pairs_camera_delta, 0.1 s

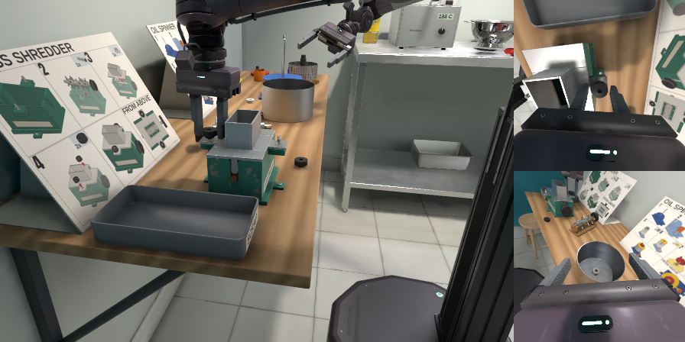R 179 -356 1132, -73 60 -33, -69 -60 42, 110. L -91 -79 725, -1 91 42, -93 -17 34, 40. Base. Camera 351, 1 -90 -43

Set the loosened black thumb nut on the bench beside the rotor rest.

R: position x=+0 y=+0 z=+0 | L: position x=+1 y=+0 z=+0 rotation rx=+0.3 ry=+23.9 rz=+11.4 | base forward=+0 left=+0 turn_left=+0.0
